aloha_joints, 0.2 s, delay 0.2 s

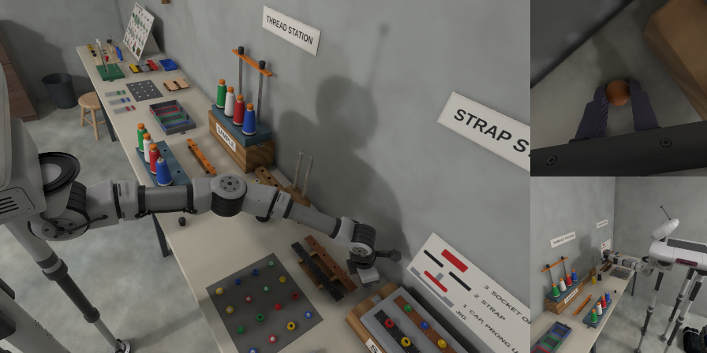R joints 9 84 98 41 97 63 -29, 906 -378 15, 30 -14 -94, -43 -90 0, 25. Torso joints 662. Base. Camera 345 -571 830, 45 60 -67, 84 -54 8
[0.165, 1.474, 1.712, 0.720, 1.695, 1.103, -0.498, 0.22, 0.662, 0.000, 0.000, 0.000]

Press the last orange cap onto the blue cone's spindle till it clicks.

[0.134, 1.502, 1.714, 0.782, 1.699, 1.127, -0.545, 0.00, 0.662, 0.000, 0.000, 0.000]
